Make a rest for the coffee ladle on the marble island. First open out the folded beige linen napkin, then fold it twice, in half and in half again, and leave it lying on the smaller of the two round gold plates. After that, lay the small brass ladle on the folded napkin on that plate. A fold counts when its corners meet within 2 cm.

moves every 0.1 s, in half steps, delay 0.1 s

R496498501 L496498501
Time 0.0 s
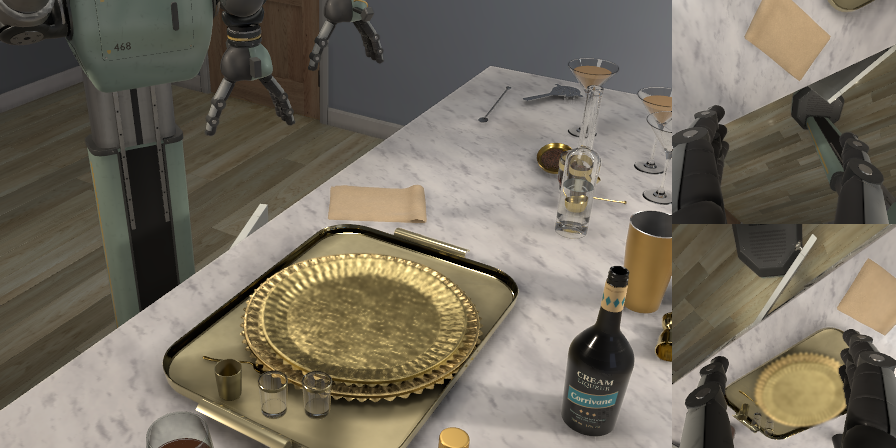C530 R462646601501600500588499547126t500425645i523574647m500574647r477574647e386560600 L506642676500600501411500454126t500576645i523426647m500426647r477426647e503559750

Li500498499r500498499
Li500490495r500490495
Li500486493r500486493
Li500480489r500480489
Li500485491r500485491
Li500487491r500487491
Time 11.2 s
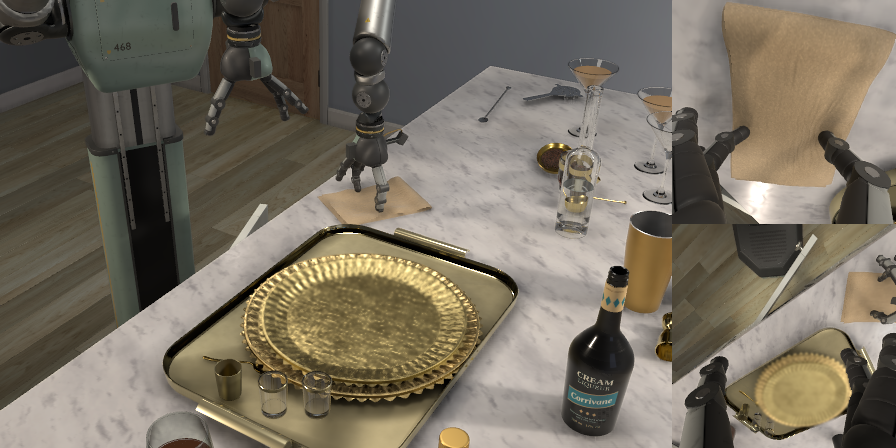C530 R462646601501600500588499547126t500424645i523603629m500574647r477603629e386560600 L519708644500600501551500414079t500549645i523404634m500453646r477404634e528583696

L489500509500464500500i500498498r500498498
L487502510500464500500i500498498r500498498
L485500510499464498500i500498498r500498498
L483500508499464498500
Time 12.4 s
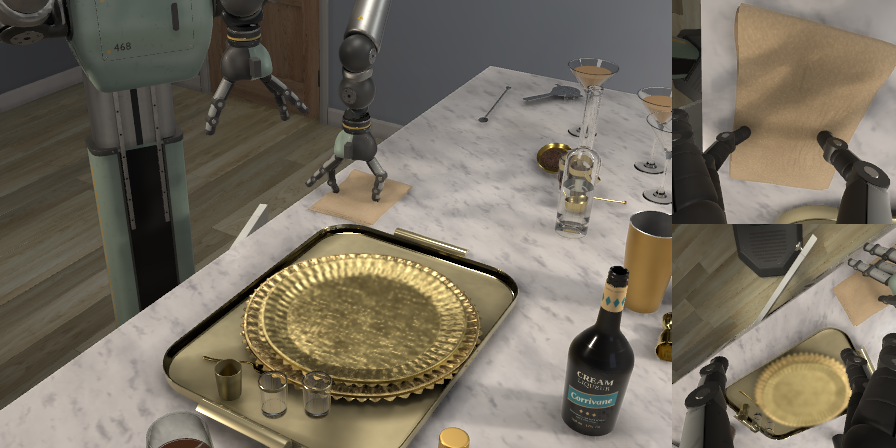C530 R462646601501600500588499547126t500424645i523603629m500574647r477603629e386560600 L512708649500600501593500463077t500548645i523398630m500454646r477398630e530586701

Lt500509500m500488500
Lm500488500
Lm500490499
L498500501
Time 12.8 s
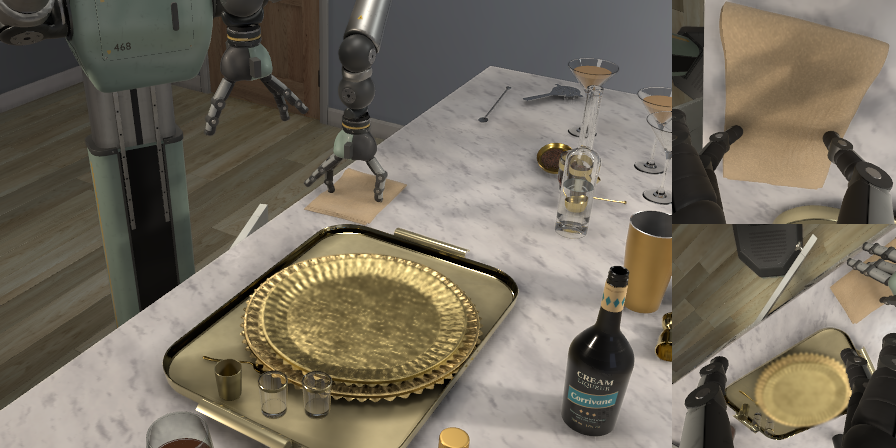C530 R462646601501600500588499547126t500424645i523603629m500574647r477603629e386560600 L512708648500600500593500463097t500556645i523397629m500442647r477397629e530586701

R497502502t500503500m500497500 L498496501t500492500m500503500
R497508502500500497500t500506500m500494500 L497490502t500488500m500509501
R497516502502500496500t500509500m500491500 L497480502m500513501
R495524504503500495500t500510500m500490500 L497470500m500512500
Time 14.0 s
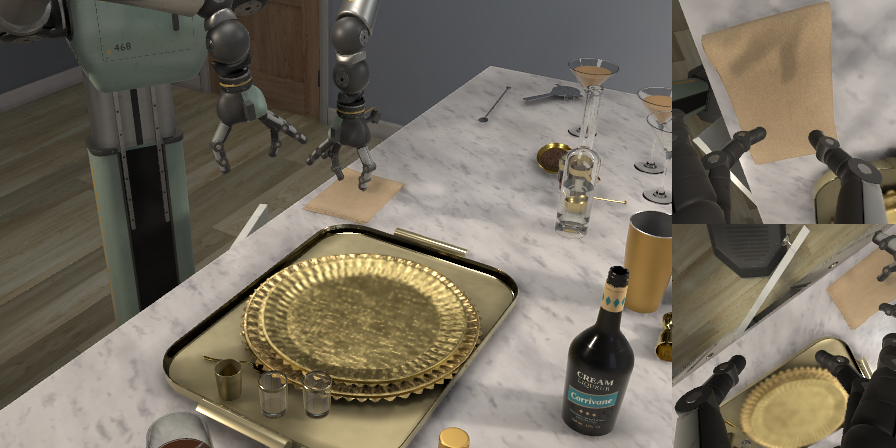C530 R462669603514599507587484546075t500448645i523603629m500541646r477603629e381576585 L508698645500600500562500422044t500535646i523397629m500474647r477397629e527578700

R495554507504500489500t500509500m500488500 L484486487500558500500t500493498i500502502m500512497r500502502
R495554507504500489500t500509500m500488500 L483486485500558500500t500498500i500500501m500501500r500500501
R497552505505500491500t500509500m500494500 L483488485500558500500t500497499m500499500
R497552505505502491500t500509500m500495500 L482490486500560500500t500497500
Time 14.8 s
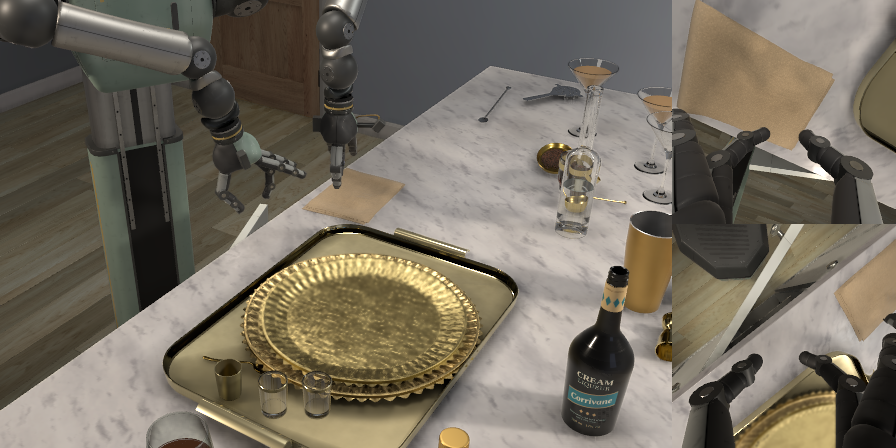C530 R462691605527595514584469544038t500469645i523603629m500525646r477603629e376593576 L502694639500600500479500402032t500526645i523398630m500476646r477398630e522572691

R495526504502500493500i500500501m500499500r500500501e495520494 L487500490500546500500e502510486
R497518502t500503500m500502500 L489498493500534500500e510520497
R498512504500500497500m500504501 L493498498499520498500e506514498
L497498500499508498500
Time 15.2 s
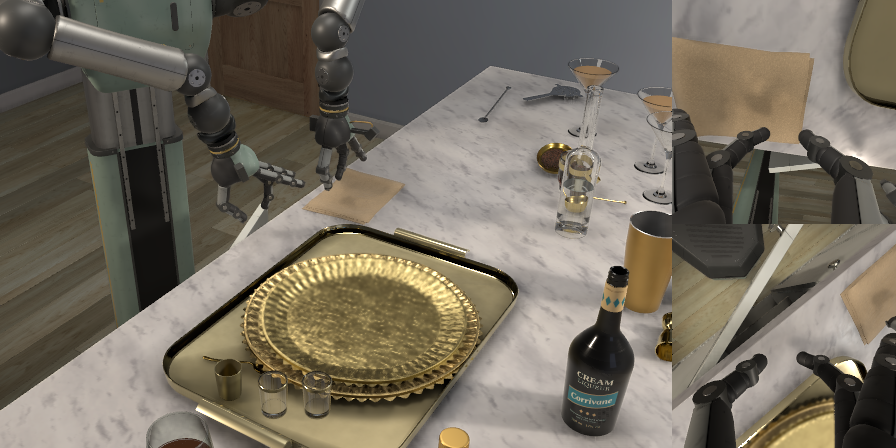C530 R462696606530594515583466544033t500473645i523602630m500523646r477602630e375596575 L501695637500600500453500412032t500526645i523398630m500476646r477398630e523573690

Ri500501499r500501499 L497498500500502500500
hold
hold
hold
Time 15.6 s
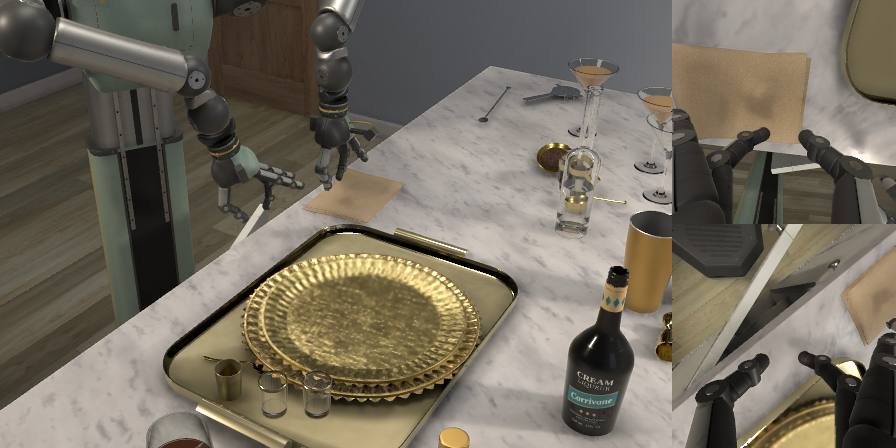C530 R462696606530594515583466544032t500474645i523601630m500524647r477601630e375597575 L500695637500600500452500412032t500526645i523398630m500476646r477398630e523573690

hold
R496496501
hold
R496498501
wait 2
L500508500
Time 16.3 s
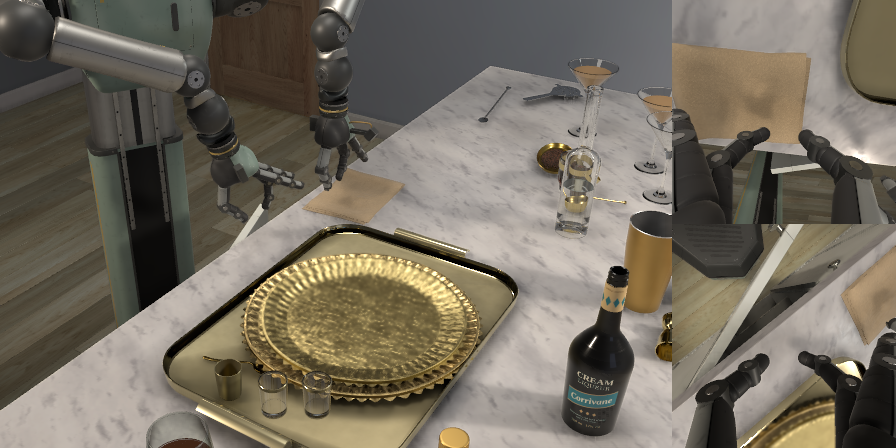C530 R461696606530594515583466544032t500474645i523601630m500524647r477601630e375596575 L500695637500600500452500412032t500526645i523398630m500476646r477398630e523573690

L505526493
L511542489
L513550487502498499500
L511546489
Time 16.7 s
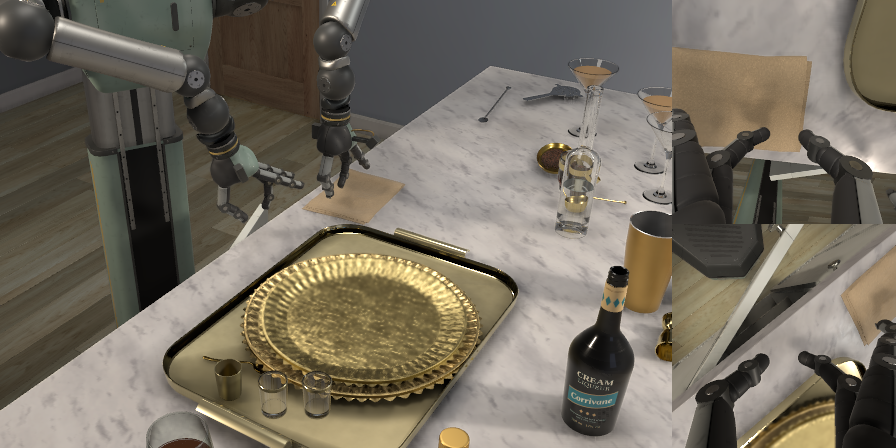C530 R461696606530594515583466544032t500474645i523601630m500524647r477601630e375596575 L502700635500600500452500412032t500526645i523398630m500476646r477398630e523576686

L505534493
L500518500500500500500
L497508502
hold
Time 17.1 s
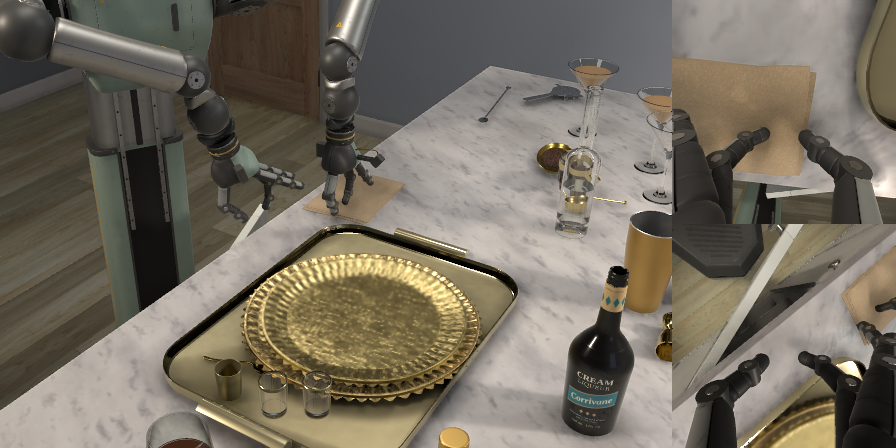C530 R462696606530594515583466544032t500474645i523601630m500524647r477601630e375596575 L504708634500600501453501412032t500526645i523398630m500476646r477398630e523581681

L497500500
hold
L498500501
hold
Lm500499501
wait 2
Lt500499500i500499499m500501500r500499499
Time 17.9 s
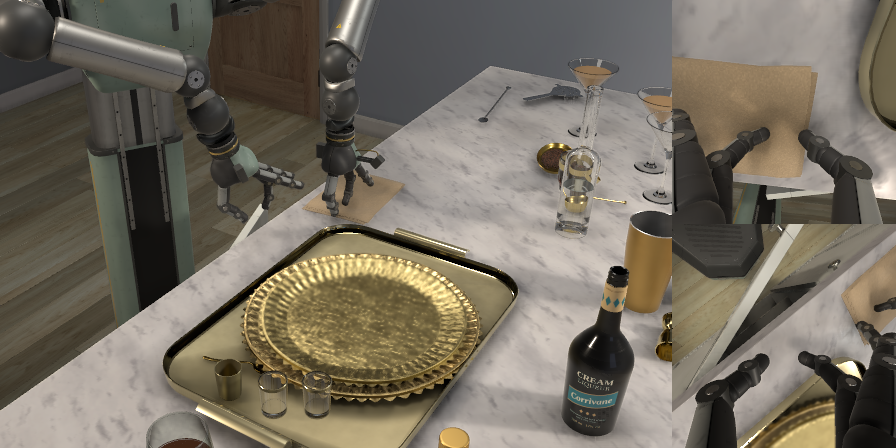C530 R461696606530594515583466544032t500474645i523601630m500524647r477601630e375596575 L504709634500600501453501412032t500526645i523399630m500476646r477399630e523581681

Lt500496500m500504500
hold
Lt500496500m500504500
Lt500496500m500504500
L497502500t500496500m500504500
Lt500496500m500504500
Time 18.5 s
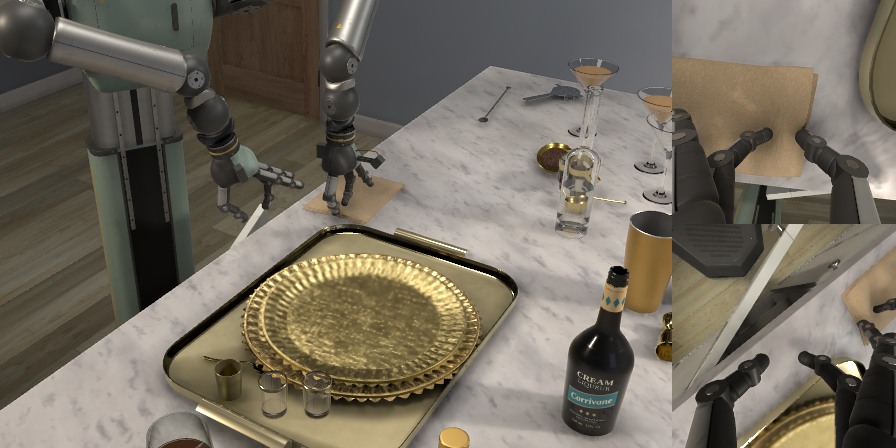C530 R461696606530594515583466544032t500474645i523601630m500524647r477601630e375596575 L504709634500600501453501412024t500521645i523399631m500480646r477399631e523581681

L497500502t500495500m500504500
Lt500495500m500504500
Lt500495500m500504500
Lt500495500m500504500
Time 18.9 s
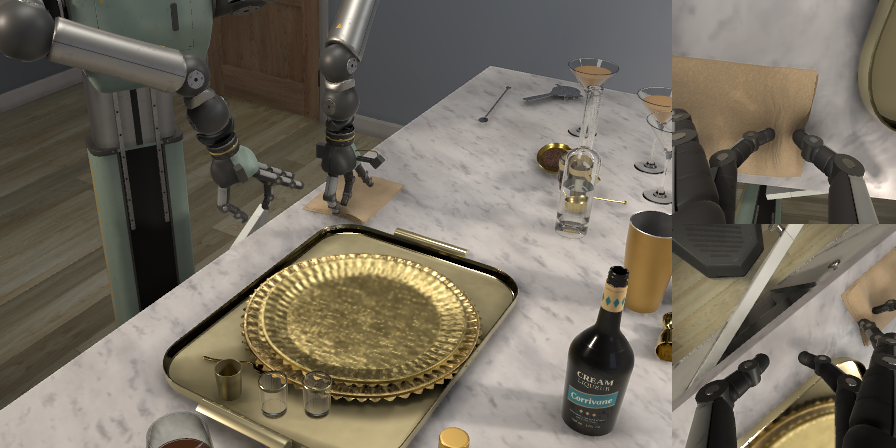C530 R461696606530594515583466544032t500474645i523601630m500524647r477601630e375596575 L504708634500600501453501412018t500518645i523399631m500483646r477399631e523581681

Lt500494500m500505500
Lt500494499m500505500
Lt500493499m500505500
Lt500499499m500505500
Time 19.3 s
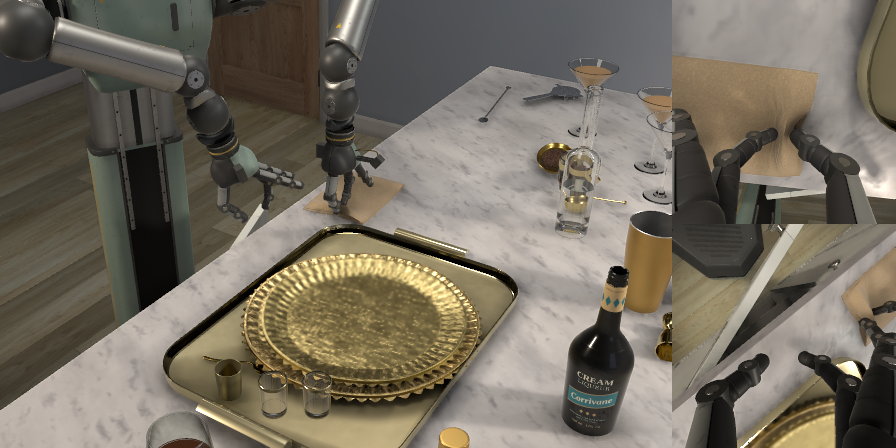C530 R461696606530594515583466544032t500474645i523601630m500524647r477601630e375596575 L504708633500600501453501412011t500515646i523399631m500486647r477399631e523581681

L497500502m500505500
Lm500505500
Lm500506500
Lm500506500
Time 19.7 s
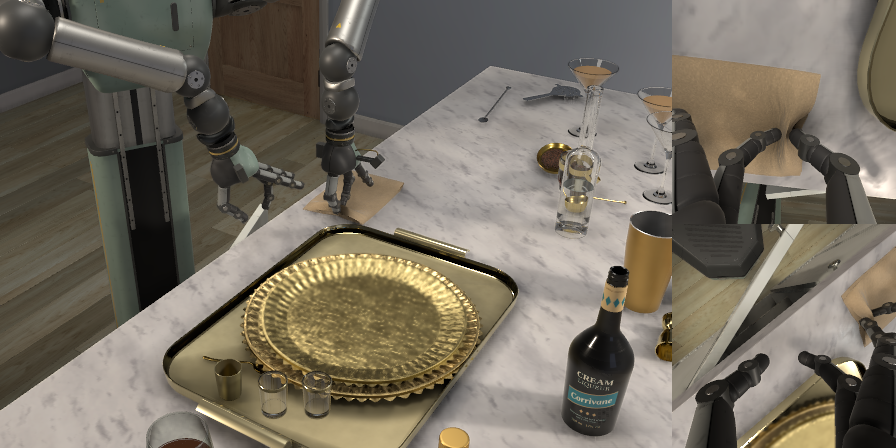C530 R462696606530594515583466544032t500474645i523601630m500524647r477601630e375596575 L504708634500600501453501412007t500516645i523399631m500491647r477399631e523581681

L498500501m500506500
Lm500506500
Lm500504499
Lt500490496i500500499m500513493r500500499
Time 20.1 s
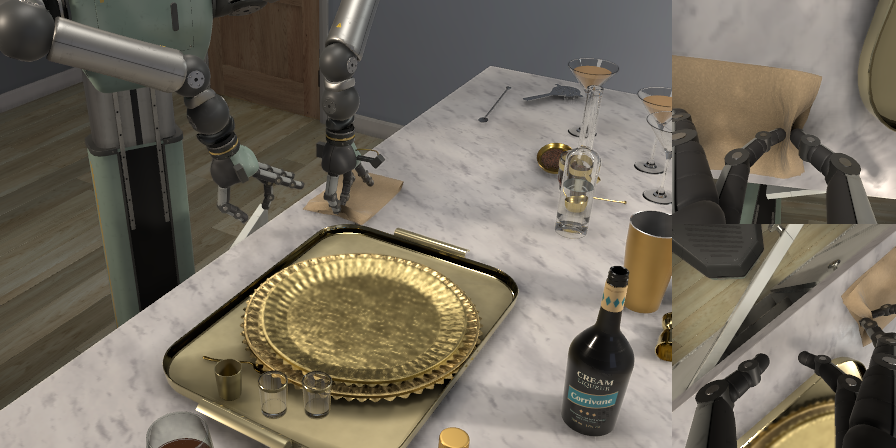C530 R461696606530594515583466544032t500474645i523601630m500524647r477601630e375596575 L504708634500600501453501412003t500516645i523399631m500495647r477399631e523581681

Lt500482492i500503502m500524485r500503502
Lt500477489i500505504m500530479r500505504
Li500505504r500505504
Li500504503r500504503
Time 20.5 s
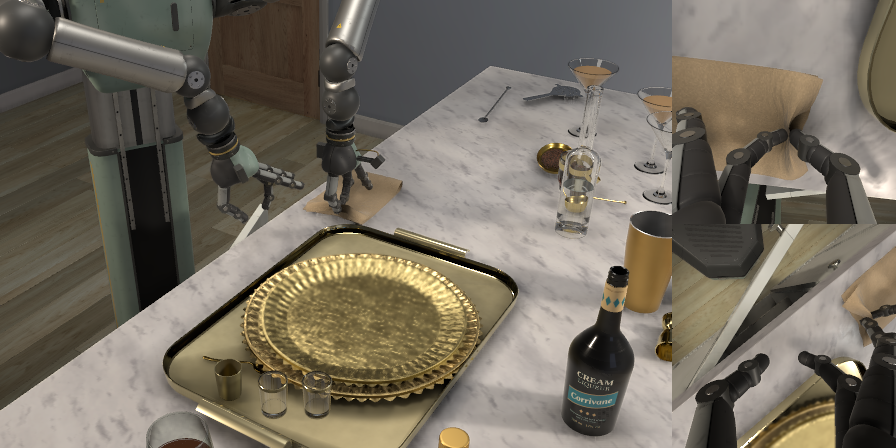C530 R461696606530594515583466544032t500474645i523601630m500524647r477601630e375596575 L504708634500600501453501412000t500514644i523407637m500497646r477407637e523581681

Li500503502r500503502
hold
L497498502i500501500r500501500
L498488504
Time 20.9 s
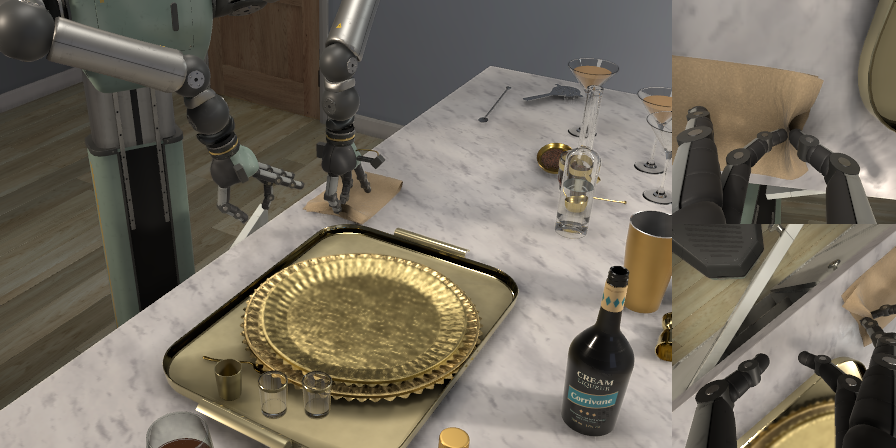C530 R461696606530594515583466544032t500474645i523601630m500524647r477601630e375596575 L504708634500600501453501412000t500514644i523413641m500497646r477413641e523581681

L501474507
L501460512
L504454515498502501500
L503460513
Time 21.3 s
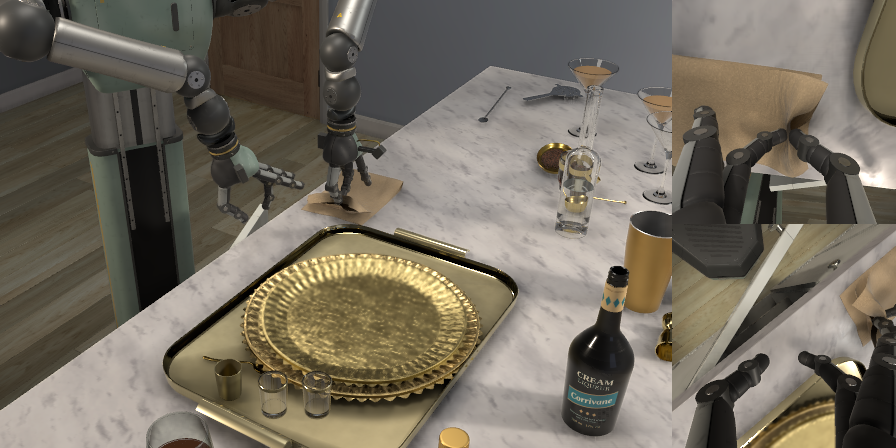C530 R462696606530594515583466544032t500474645i523601630m500524647r477601630e375596575 L505701636500600500453500412000t500514644i523416643m500497646r477416643e524577687

L502470509
L500484503
L497494500
hold
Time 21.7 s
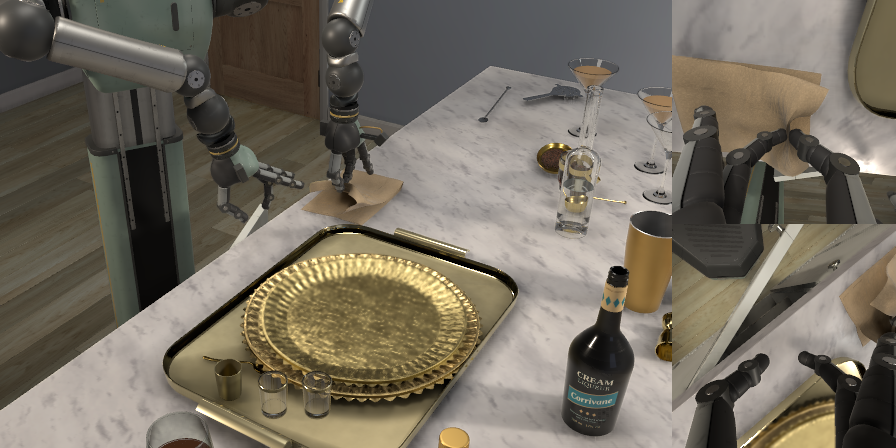C530 R461696606530594515583466544032t500474645i523601630m500524647r477601630e375596575 L506697637500600500453500412000t500514644i523416643m500497646r477416643e523575690

hold
hold
L504482515
L512462529
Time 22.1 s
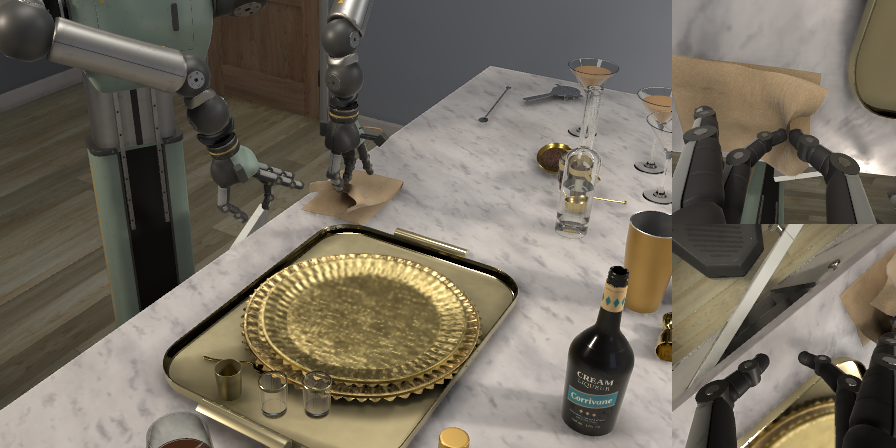C530 R462696606530594515583466544032t500474645i523601630m500524647r477601630e375596575 L506696638500600500452500412000t500514644i523416643m500497646r477416643e523574692

L519442544499498498500
L525428557
L533424568
L538430574
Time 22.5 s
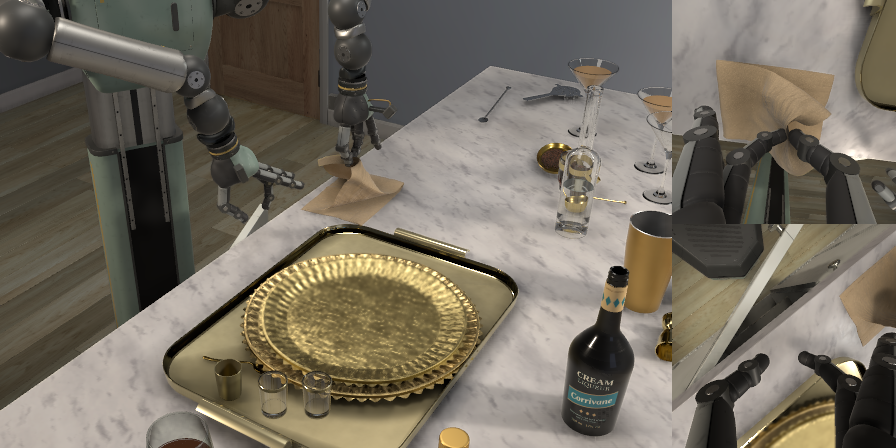C530 R461696606530594515583466544032t500474645i523601630m500524647r477601630e375596575 L512682649500600499453499412000t500514644i523416643m500497646r477416643e523570713

L543442581i500495497r500495497
L545456587e495536611
L544470585e490536597
L542482579e471496574
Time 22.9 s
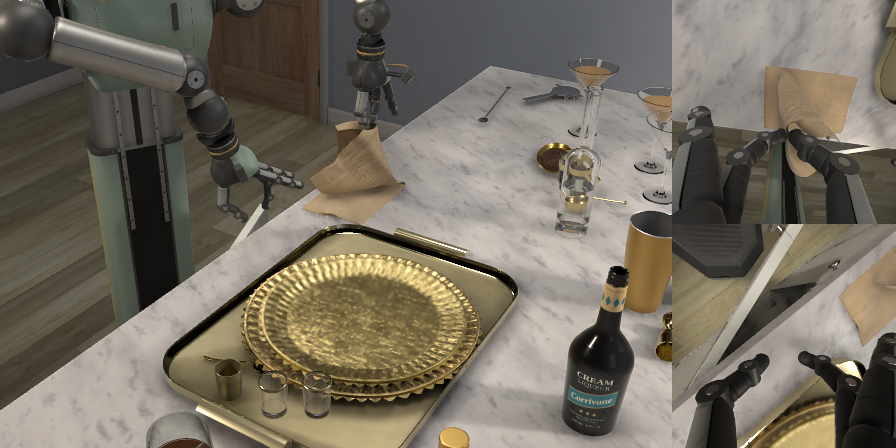C530 R462696606530594515583466544032t500474645i523601630m500524647r477601630e375596575 L522672667500600499453499412000t500514644i523412641m500497646r477412641e522577738

L544500582e455462553
L547522585e461468544
L547542585e474492538
L549556581
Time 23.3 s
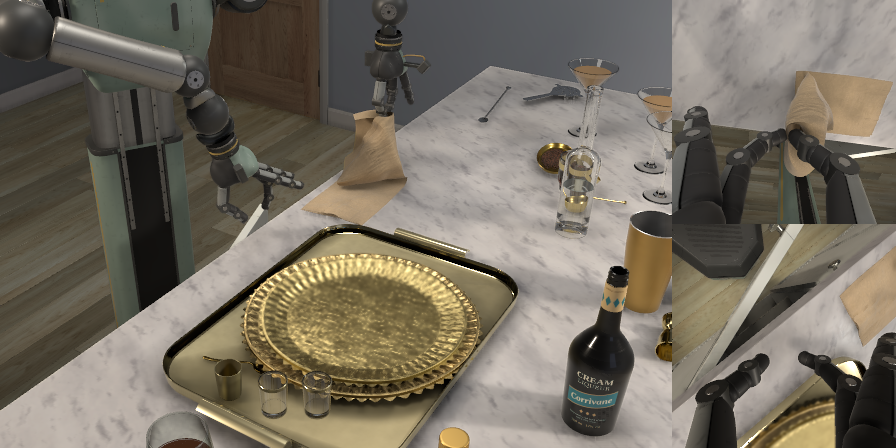C530 R461696606531594515583466544032t500474645i523601630m500524647r477601630e374596575 L532677684500600499454499411000t500514644i523411640m500497646r477411640e513572749

L544562575
R498498501 L535560564
L526558553
L519554541
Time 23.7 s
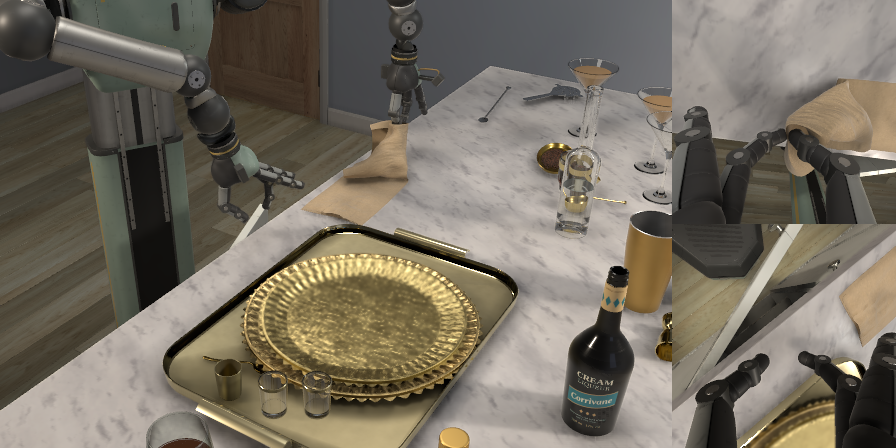C530 R462696606530594515583466544032t500474645i523601630m500524647r477601630e374596575 L541690699500600499454499411000t500514644i523411640m500497646r477411640e512574753

L514554534
L514554534
L514552530
L510544525
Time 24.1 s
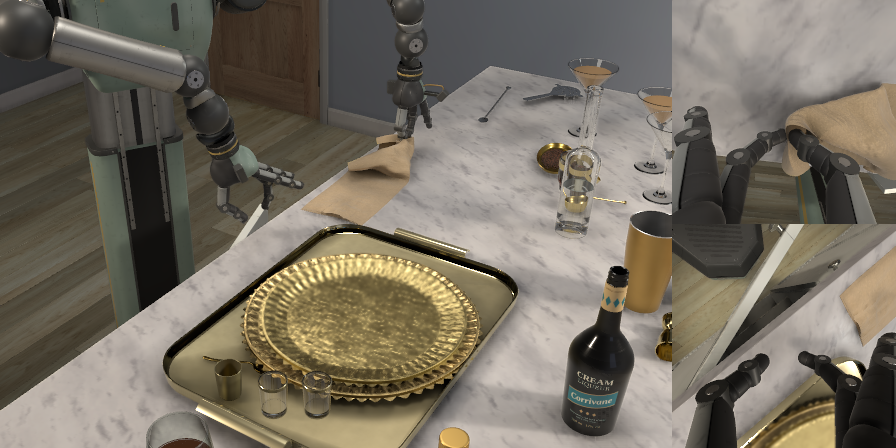C530 R461696606530594515583466544032t500474645i523601630m500524647r477601630e374596575 L545702706500600500454500411000t500514644i523411640m500497646r477411640e515579752

L505528516
L501510507
hold
hold
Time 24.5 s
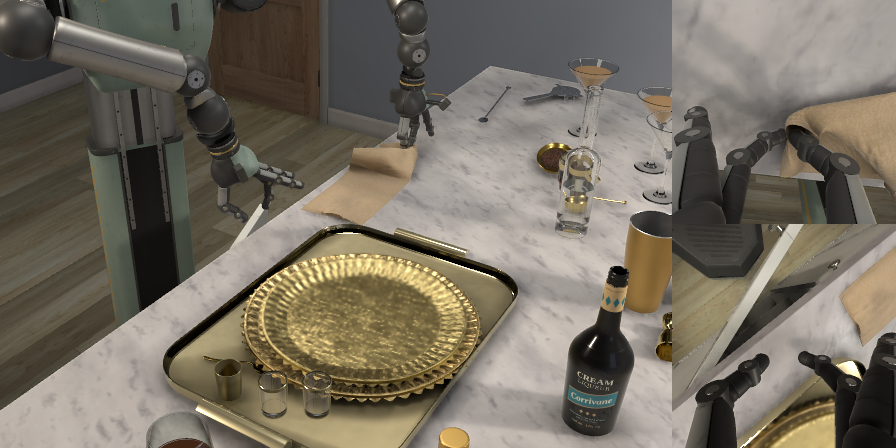C530 R461696606530594515583466544032t500474645i523601630m500524647r477601630e374596575 L546706708500600500454500411000t500514644i523411640m500497646r477411640e516581752

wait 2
L498496501t500480490i500499499m500528481r500499499
Lt500488495i500496497m500515491r500496497
Lt500498499i500492494m500496498r500492494
L497500502t500503500i500484488m500489500r500484488
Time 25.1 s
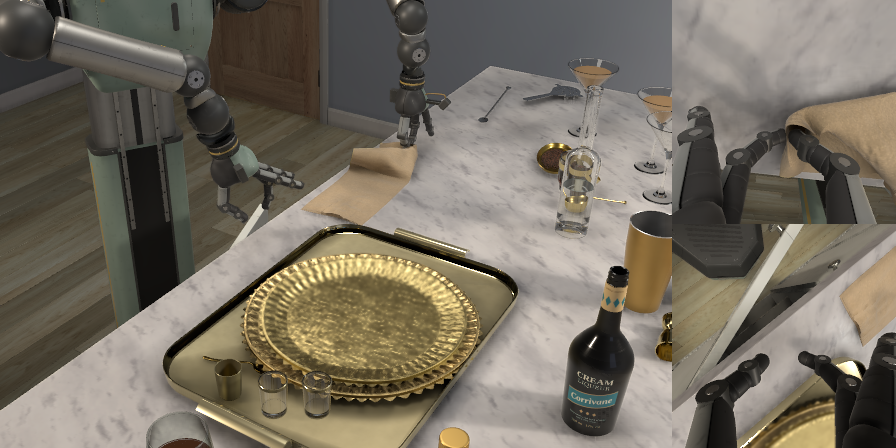C530 R461696606530594515583466544032t500474645i523601630m500524647r477601630e374596575 L546706708500600500454500411000t500513644i523410640m500496646r477410640e516580752

L501502507t500504501m500488501
L504504512
L506504518t500502501i500496496m500496501r500496496
L509502524i500498498
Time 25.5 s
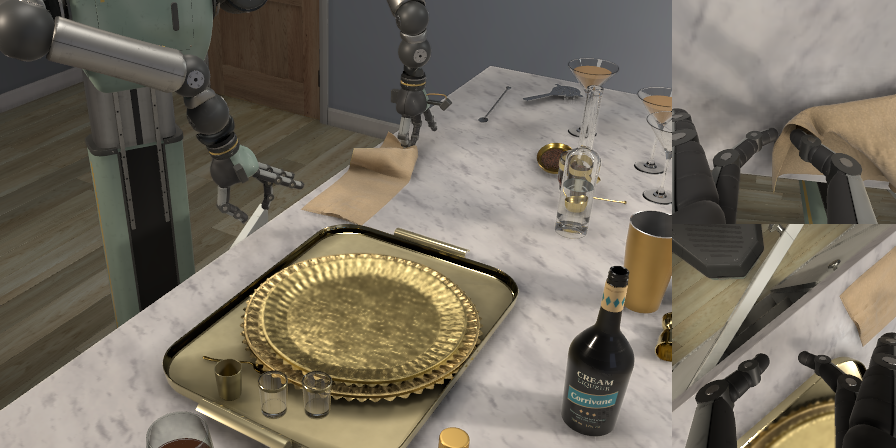C530 R461696606530594515583466544032t500474645i523601630m500524647r477601630e374596575 L547707710500600500454500411014t500517645i523399630m500485647r477399630e516580752

L514498530i500498498r500498498
L515496532m500501500r500497498
L512496531
L511494527i500497497
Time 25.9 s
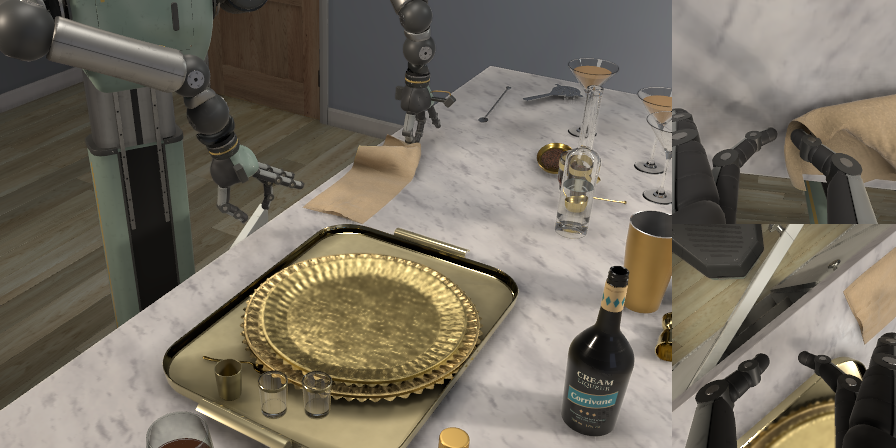C530 R461696606530594515583466544032t500474645i523601630m500524647r477601630e374596575 L551707716500600499454500411014t500517645i523399631m500485647r477399630e515579753

L509484521
L506476513
L501482507
L497492502
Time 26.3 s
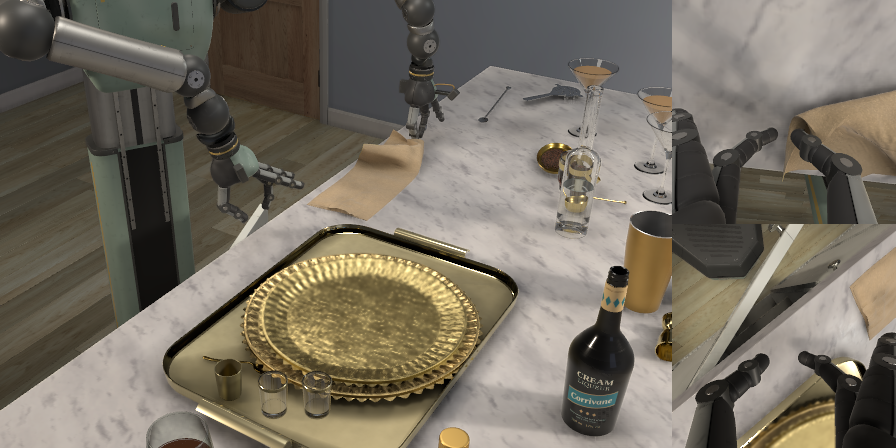C530 R461696606530594515583466544032t500474645i523601630m500524647r477601630e374596575 L553704720500600500454500411014t500517645i523400631m500485647r477397629e513576753

hold
hold
hold
R503498508504504502500t500501500m500498500 L494478499t500501500m500498500
R510496515507508502500m500499500 L493458498t500505500m500494500
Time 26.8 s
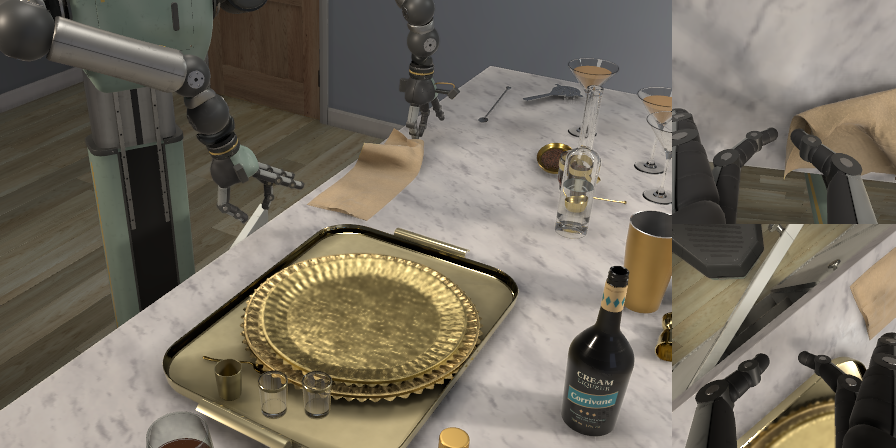C530 R462696606530594516584466543032t500474645i523601630m500524647r477601630e375597575 L552702719500600500454500411014t500517645i523400631m500485647r477397629e512575753

R517494522508514504500m500501500 L491464495500490500500t500508500m500491500
R524494527512518506500m500501500 L485480491500476500500
R532494534515522509500 L480488485500462500500t500505500
R535494538517524509500 L477486480500450500500
